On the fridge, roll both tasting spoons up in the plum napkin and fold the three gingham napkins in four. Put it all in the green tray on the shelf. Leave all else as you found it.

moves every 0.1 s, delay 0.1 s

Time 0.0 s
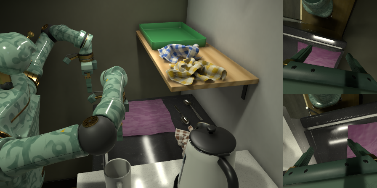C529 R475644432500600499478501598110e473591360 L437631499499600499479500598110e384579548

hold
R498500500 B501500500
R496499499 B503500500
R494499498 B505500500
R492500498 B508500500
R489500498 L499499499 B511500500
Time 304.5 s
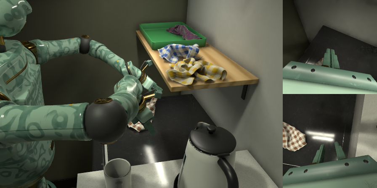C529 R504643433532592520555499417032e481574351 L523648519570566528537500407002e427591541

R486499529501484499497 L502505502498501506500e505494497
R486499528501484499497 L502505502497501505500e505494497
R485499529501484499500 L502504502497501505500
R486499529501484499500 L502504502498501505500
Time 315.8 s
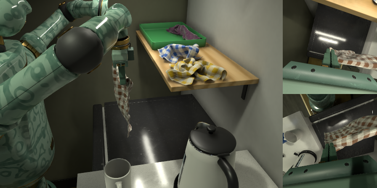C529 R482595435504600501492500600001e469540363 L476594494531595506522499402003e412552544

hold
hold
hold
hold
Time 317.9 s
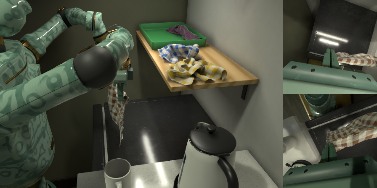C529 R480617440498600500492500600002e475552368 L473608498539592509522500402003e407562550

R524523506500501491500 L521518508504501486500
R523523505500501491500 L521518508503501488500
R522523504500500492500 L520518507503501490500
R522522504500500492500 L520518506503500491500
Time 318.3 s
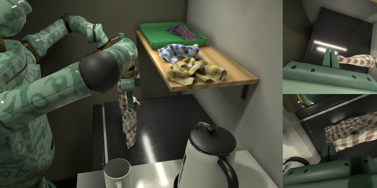C529 R490626443509600501492500600001e477557372 L482615501554583512522500402003e408570551

R522522503500501492500 L520518506503500492500e505511500
R522521503500501492500 L520518507502500492500
R522521503500501492500 L520518507502500492500
R523522503500500492500 L521518507502501493500
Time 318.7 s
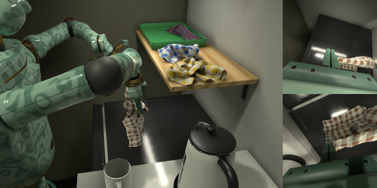C529 R499634445520598502492500600001e478561375 L490623503563577514522499402003e411575551

R523521503500500492500 L523518507503501493500
R523520503500501492500 L522518507503500493500
R523520503500501492500 L521517507502500494500
R522518503500501492500 L520516507501500495500
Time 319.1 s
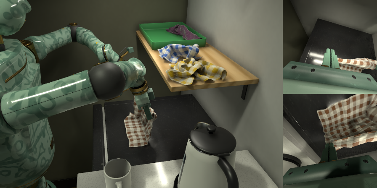C529 R508642447530595502492500600001e478566379 L499630505570570515522500402003e415580549

R519516502500501493500 L518514507502500496500
R515512501500501495500 L514511505
R510509500500500496500 L510507504
R505505499 L505504503501500499500
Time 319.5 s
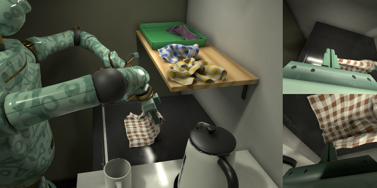C529 R515648449538593503492500600001e479570381 L506636506572567516522500402003e418584548

R502502498
hold
hold
hold
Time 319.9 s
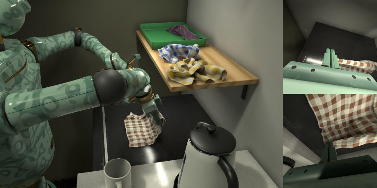C529 R516648449539592503491500600001e479570381 L507636506573567516522499402003e418584548

R495501498499501503500 L493501502500500502500
R488500498499501506500 L487502501499500505500
R482500498499501509500 L482504499499500508500
R479500498499501511500 L480505498499500510500
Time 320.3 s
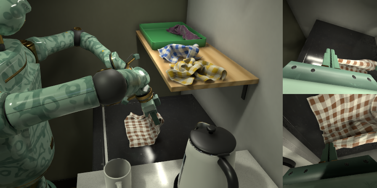C529 R512648449532595503492500600001e479570381 L503637506569571515522499402002e417583548

R480501498499501512500 L481506499499500511500
R482502498498501511500 L482506499498500512500
R484502499498500509500 L484507499497501512500
R485502499499500509500 L485507499497500512500
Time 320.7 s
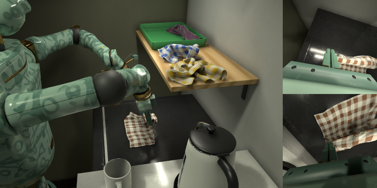C529 R504648448518598501492501600001e479571381 L496640505556582512522499402002e416581549

R486503498500500509500 L486507498498500512500
R487503498499501508500 L488507498498500512500
R490504498499501506500 L490507499498500512500e506493497
R493503499499500505500 L492506500498500510500
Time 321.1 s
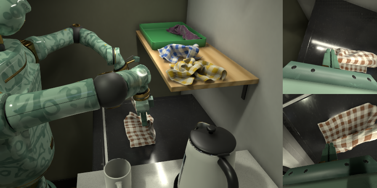C529 R500649448508600500492500600001e479572380 L491643504542590509522500402002e417579548

R496503499500500504500 L495504499498501508500
L497502499499501505500
R498501499 L498501500500500503500
hold
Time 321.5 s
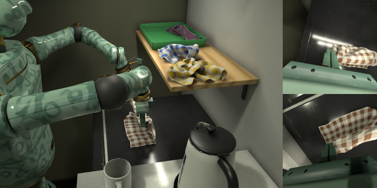C529 R498650448504600500492500600001e479573380 L490644504534594507522500402002e419578547

hold
hold
hold
R506501501500500496500 L506500502501500496500
R514503503500500492500 L514501503502500491500
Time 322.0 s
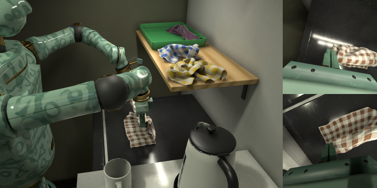C529 R499650448504600500492500600001e479573380 L490644504534594508522500402002e419578547

R521505505500500488500 L522502505503500487500
R526506506501500486500 L527503507504501485500
R528508506501500486500 L529504507504501485500
R528509506501500486500 L528504507503500487500
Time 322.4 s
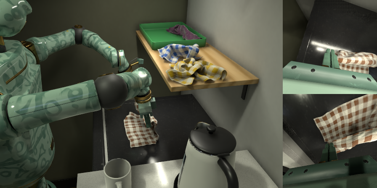C529 R508653450521598501492500600001e479575384 L500646506550586511521500402002e420583547

R527510506501500487500 L527505506502500491500
R526510505501500489500 L526506506502500494500
R525512505501500490500 L525508506501500495500
R525514504500500491500 L524508506501500495500
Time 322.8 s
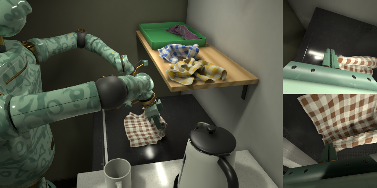C529 R519657453536593503493500600001e478579388 L511648509560579513522500402002e424587544

R522514504500500492500 L521508505
R518512503500500494500 L518507505501500498500
R514509502500500495500 L514505503
R510507501 L509503503
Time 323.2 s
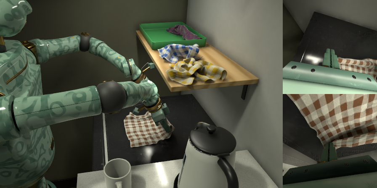C529 R527663455545589503492500600001e476585392 L519652511562577514522500402002e428589541

L504502502
R501501499500500499500 L501500501500500499500
hold
hold
